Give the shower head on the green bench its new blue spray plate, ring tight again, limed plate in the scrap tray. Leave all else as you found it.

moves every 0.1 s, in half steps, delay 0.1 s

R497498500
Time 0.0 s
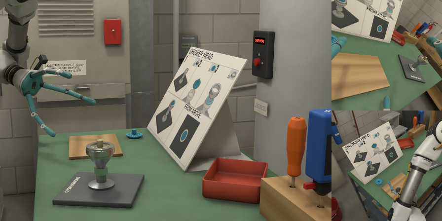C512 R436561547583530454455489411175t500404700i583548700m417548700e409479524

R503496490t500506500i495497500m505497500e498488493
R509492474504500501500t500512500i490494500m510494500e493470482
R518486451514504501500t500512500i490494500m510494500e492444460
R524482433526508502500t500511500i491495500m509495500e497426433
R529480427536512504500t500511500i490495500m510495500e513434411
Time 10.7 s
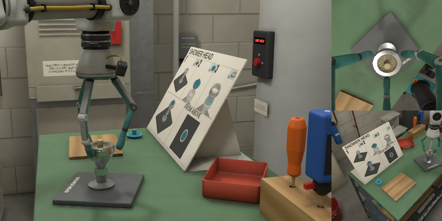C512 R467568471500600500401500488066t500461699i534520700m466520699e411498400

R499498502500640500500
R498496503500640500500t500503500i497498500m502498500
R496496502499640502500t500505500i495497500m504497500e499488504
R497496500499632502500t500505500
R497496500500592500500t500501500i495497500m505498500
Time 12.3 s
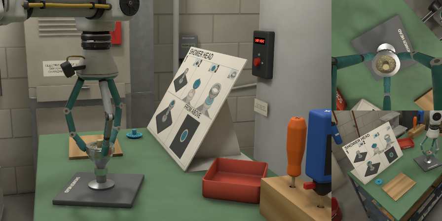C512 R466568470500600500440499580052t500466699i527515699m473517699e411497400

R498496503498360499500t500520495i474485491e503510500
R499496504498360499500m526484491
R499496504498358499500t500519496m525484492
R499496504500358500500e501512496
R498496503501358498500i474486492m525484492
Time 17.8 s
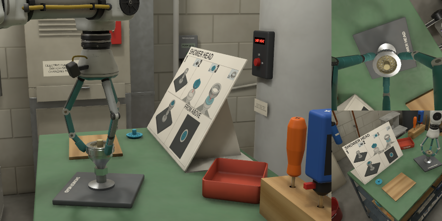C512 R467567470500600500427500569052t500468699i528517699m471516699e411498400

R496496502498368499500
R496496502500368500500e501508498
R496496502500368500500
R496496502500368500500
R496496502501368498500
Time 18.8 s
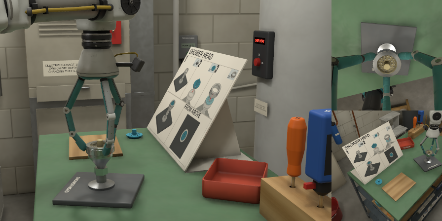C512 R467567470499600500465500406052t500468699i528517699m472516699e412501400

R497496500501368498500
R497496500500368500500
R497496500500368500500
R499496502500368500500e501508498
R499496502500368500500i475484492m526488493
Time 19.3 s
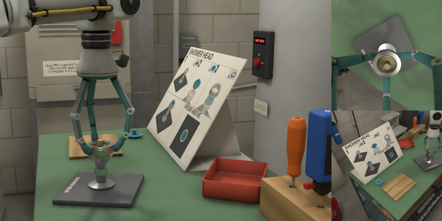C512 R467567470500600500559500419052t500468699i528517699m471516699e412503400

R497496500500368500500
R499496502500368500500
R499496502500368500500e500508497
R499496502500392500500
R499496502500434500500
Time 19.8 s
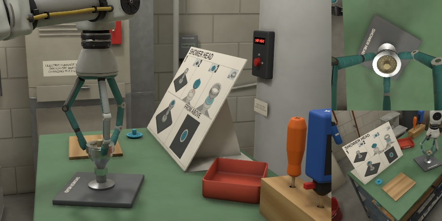C512 R467567470500600500600500505052t500468699i529516699m472517699e413504400

hold
hold
hold
hold
R498496503500496500500t500510498i487492497m513493497
R498496503500500500500t500501500i500500501m500500501
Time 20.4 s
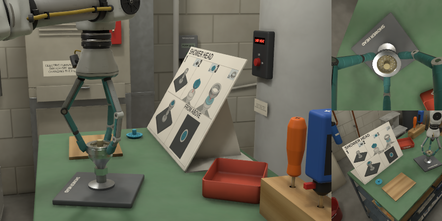C512 R467567470500600500597500524053t500467699i529516699m472517699e413504400

R498496503500540500500t500499500i501500500m499501500
R496496502500586500500t500499500i501501500m499501500e497498498
R497498500500622500500t500499499i501501499m499501499
R497498500500636500500t500498500i502502500m498501500
R497496500500638500500t500495500i504502500m496502500e495494496
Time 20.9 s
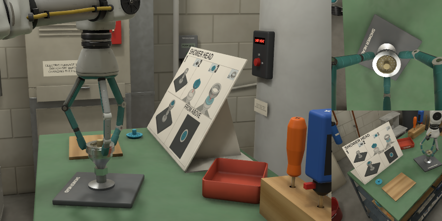C512 R467567470500600500594500466059t500464699i531517700m469518699e413503400

R496496502500638500500i503502500
R496496502500638500500t500498501
R496498502500640500500m499500500e497498498
R499500502500640500500
R499496502498640499500e497490500
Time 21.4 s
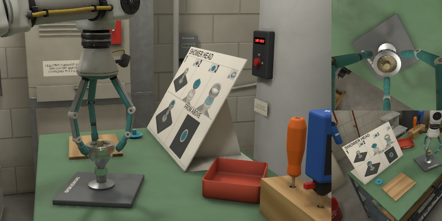C512 R467567470500600500518500402066t500461700i534519700m466520700e412502400

R497496500498638499500
R496496502498638499500
R496498502500638500500e495496496
R499498502500638500500
R499496502500640500500
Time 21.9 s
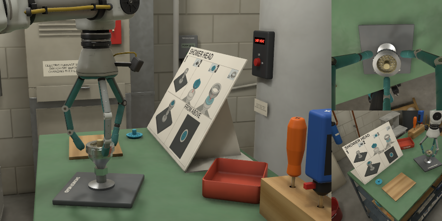C512 R467567470500600500424500435066t500461700i534519700m466520700e412500400

R496496502500640500500e497492500
R496496502500640500500
R496498502500638500500
R499498502500638500500
R499498502500638500500e497492500
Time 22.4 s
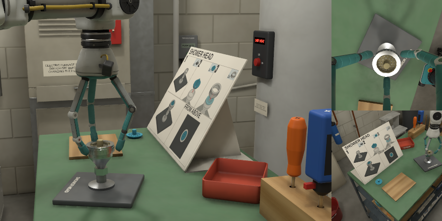C512 R467567470500600500405500532066t500461700i534519700m466520700e411499400

R497496500500638500500
R497496500500638500500
R497498500500640500500
R499498502500640500500t500503500i497499500m502498500e497492500
R498498503500640500500t500506500i495498500m504497500
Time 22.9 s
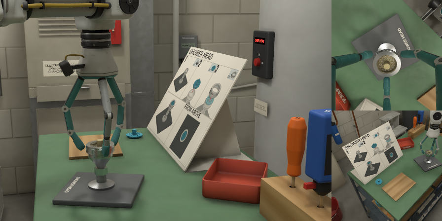C512 R467567470500600500480500598065t500461700i534519700m466519700e411497400

R496496502500630500500m504498500
R497498500499592502500t500506500i496497500m505498500
R497496500500548500500t500501500i496497500m505498500
Rt500502499i498499499m502499499
Rt500510497i488495497m509493497
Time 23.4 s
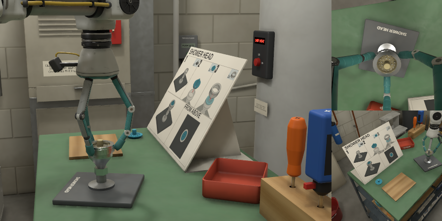C512 R467567470500600500540500592056t500466700i530516700m471518700e411495401

Rt500518495i479490494m519488494
R499496502500492500500t500521494i474487492m525484492
R499496502500456500500t500520495i474486492e500500500
R499496502500416500500
R498496503500384500500
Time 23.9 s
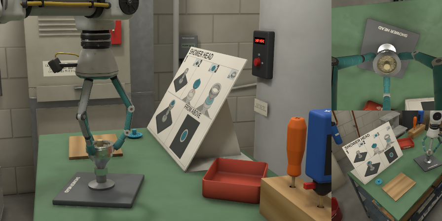C512 R467567470500600500521500598052t500468699i528517699m471517699e410495401

R498496503500372500500
R498496503500370500500e503508500
R498496503500370500500
R498496503500370500500
R498496503500370500500
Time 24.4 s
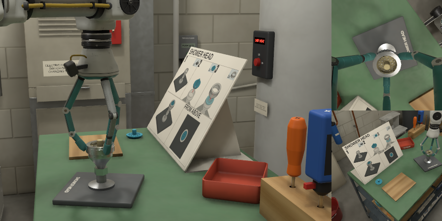C512 R467567470500600500439500579052t500468699i528517699m471516699e411497401

R498496503501370498500e501508498
R498496503501370498500
R496496502500370497500
R496496502498370499500
R496496502498370499500
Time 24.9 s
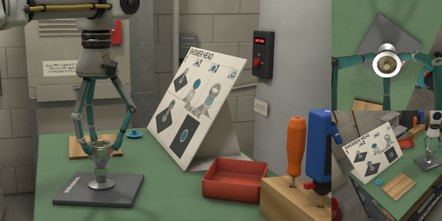C512 R467567470500600500401500485052t500468699i528517699m471516699e411499400

R496496502500370500500i476485492m526486492e501508498
R496496502500370500500
R496496502500370500500
R496494502500368500500
R496494502500368500500e500506497
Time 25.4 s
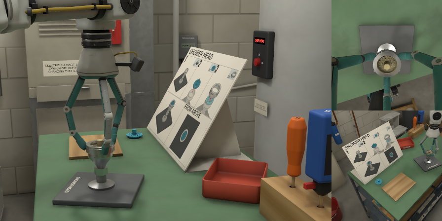C512 R467567470500600500457500410052t500468699i528517699m472517699e412501400

R497494500500370500500
R497494500500370500500
R497494500500370500500
R497492500500370500500e500506497
R497492500501370498500e498506496
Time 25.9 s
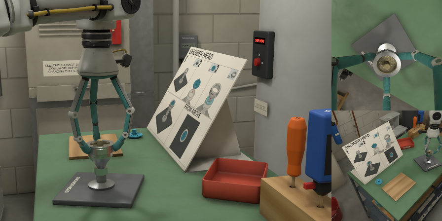C512 R467567470500600500551500414052t500468699i528516699m471517699e413502400

R497492500500370500500e500506497
R497492500500370500500e501508498
R497492500500370500500e501508498
R497492500500370500500e500506497
R499490502500374500500e501508498
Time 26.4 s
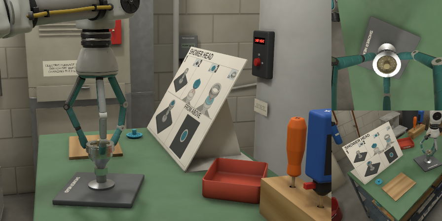C512 R467566470500600500600500494052t500468699i528516699m472517699e412503400

R499492502500398500500e503506502
R499494502500424500500e503506502
R499490502500448500500
R497488500500462500500
R496490502500476500500
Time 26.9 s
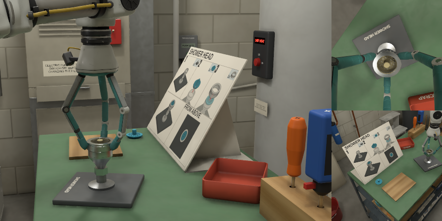C512 R467565470500600500587500549052t500468699i528516699m472517699e413503400

hold
R496496502
hold
Rt500518496i474486492m525484492
R497494500
R497480500
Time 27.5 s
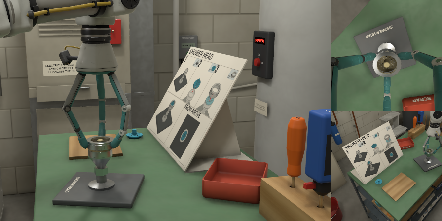C512 R467565470500600500584500554052t500468699i528517699m471517699e413504400

R498464503500502500500
R498456516500506500500
R499458532500512500500
R501472553498522499500
R503488567498534499500e531478545
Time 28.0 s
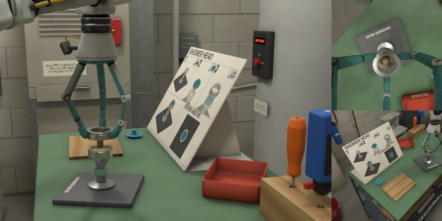C512 R467559472500600500586500551052t500468699i528517699m471517699e414501402

R504504575500540500500e533484546
R503512574500544500500e531488545
R502518571500544500500e530490544
R501524570500546500500
R502528568501546498500
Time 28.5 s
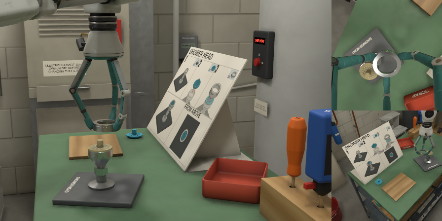C512 R468560488500600499598501522052t500468699i528517699m471517699e422496415

R501536563501546498500
R503544557501544498500
R501550550501544498500
R500556540501544498500
R501562533501544498500
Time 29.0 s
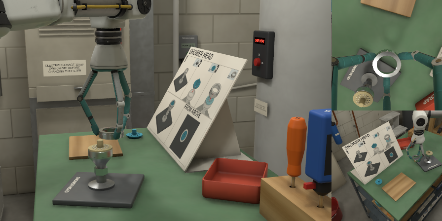C512 R469570501500600500599500487052t500468699i528517699m471517699e428498423

R498570523500540500500e515524516
R497574518500534500500e512522511
R497566510500522500500
R499550504
R499534502501504498500
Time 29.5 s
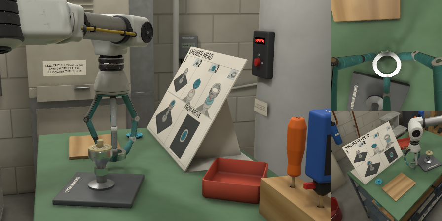C512 R469585505500600499593500463052t500468699i528517699m471517699e430502426

R497524500
hold
hold
hold
R497498500500502500500t500514498i481489495m519489495
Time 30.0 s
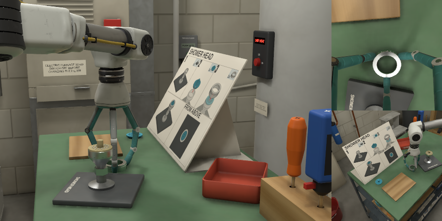C512 R469589505500600500592500462052t500468699i528517699m471517699e431504426

Rt500505500i493496499m507496499
R497496500500504500500t500499500i501500500m499500500
R496494502500504500500i501501500m499500500
R498480503t500498500i501501500m498501500
R497460500500502497500t500498500i501501500m498501500
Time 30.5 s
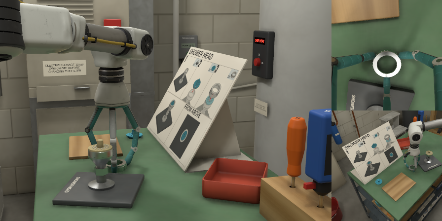C512 R469589505500600500592500460057t500466699i530518699m469518699e431504426

R495434494502508491500t500496500i503502500m497502500
R489418482500516483500
R482416470503524475500i503501500
R481424461505528469500t500503500i498498500m502498500e454466441
R480436453506530468500t500509500i492495500m507495500
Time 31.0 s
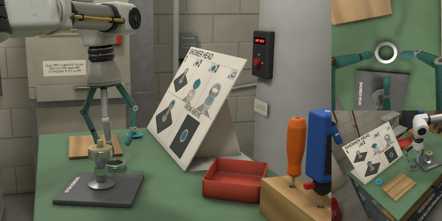C512 R468574501513599501585489449063t500463699i533519699m467519699e425497418

R479442447508530466500t500511500i490494500m510494500
R477448443508530466500t500511500i490494500m510494500
R475452439509530467500t500502499i497498499m503498499
R476456438512530467500t500508498i489494497m511494497
R476458435514530468500t500502500i498499500m503499500
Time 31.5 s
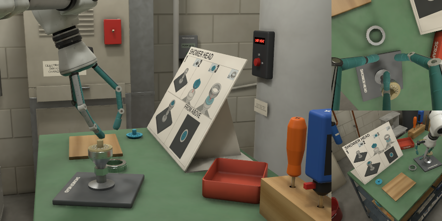C512 R466562488538592502566474430035t500476698i520512698m479512698e412496402

R477460433515528466500t500504500i494497499m506497499
R478464432515526469500t500498502i503502502m497501502
R481472434513522472500t500503499i495497499m505497499
R488482439510516480500t500499500i503501501m498501501
R495500456505510489500t500499501
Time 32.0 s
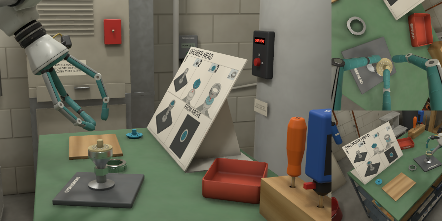C512 R463555474558581503546470416025t500480698i515509698m484509698e397505387

R502514477t500498501
R503516492
hold
hold
hold
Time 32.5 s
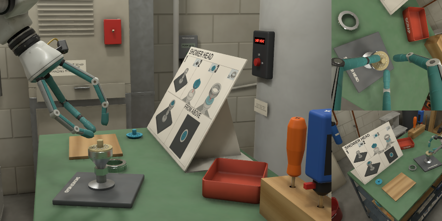C512 R464557470560580503544470415031t500478699i519511699m481511699e394509384

hold
R503512502t500502500i498499500m502499500
R506526502i497499500
R510538503t500507498i491495497m509495497
R510538503t500504500i497499500m503499500
R506526502t500503501i498499501m502499501
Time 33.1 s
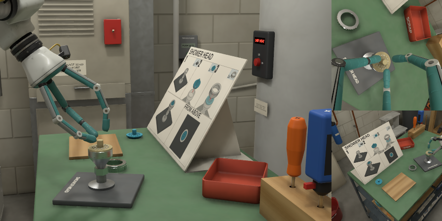C512 R466562470559580503544470415019t500483698i513508698m487508698e395510384

R503512502t500502501i500500502m500500502
R499504502t500503501i497498501m503498501
Rt500504500i496498500m503498500
Rt500504501i496497500m499500500
Rt500499500i495497500
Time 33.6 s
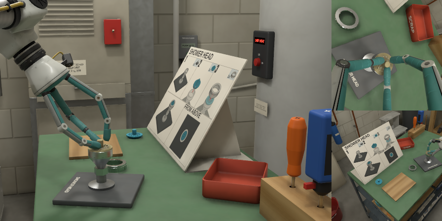C512 R466564471560580503544470415013t500488699i511507700m489508699e395510385

Rt500501500i497498499m503497499
Rt500507497i489494495m511492496
Rt500513495i482490491m518488493
R497498500t500515494i479489490m520487491
R497482500
R502466501e494490498
R520456503t500511496i483492493m516488493
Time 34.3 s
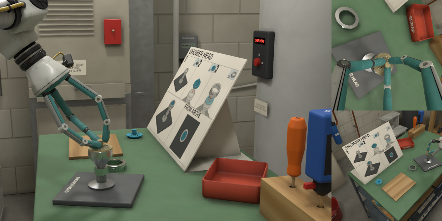C512 R467564470560580503544470415008t500491698i508505699m490507699e395510385

R545456503t500509497i487494495m513490495
R581468505
R608482505m514490494
R627496506500500497500e543478536
R634504507i487493494m516490493e548478543
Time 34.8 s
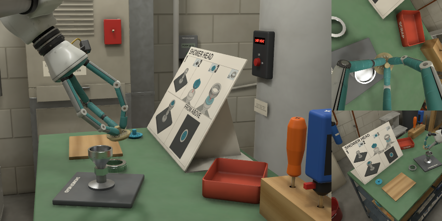C512 R481557471559581503544471415008t500491698i508505699m489507699e402504390

R637508506t500511496i484491493m518489492e550480547
R637512506t500513495i482490492m520487491
R635518505t500514495m521487491
R635522505
R635526505
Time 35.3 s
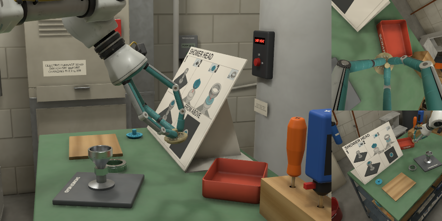C512 R509560472559580503544470415008t500491698i508505699m490507699e411501399

R632530505
R622538506e556516569
R606544504
R575548503
R542544504
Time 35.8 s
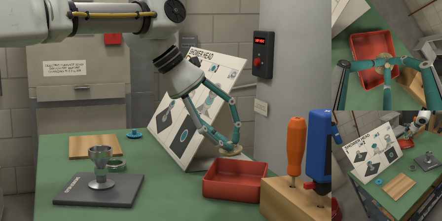C512 R539569473559580503544470415008t500491698i508505699m490507699e426504417

R516530502
Rt500508498i487495495m514489494
hold
hold
Rt500510497m515491494
